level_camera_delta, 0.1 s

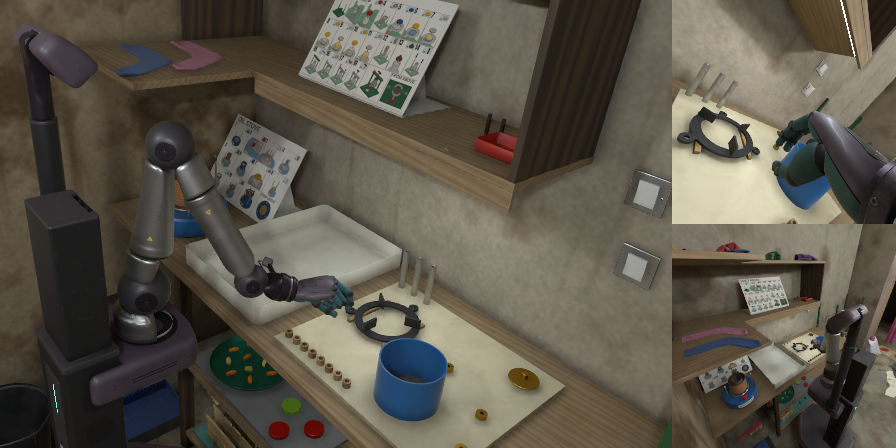R 87 865 1209, 60 79 11, 78 -61 15, 21, tips 15 29 124, 24 65 125, 6 65 125, -10 40 66, -21 39 59. Base. Camera 1008, 4 46 88, 100 -9 0

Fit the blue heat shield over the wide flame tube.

R537495441500518499499t500500500i500500500m500500500r500500500l501500500
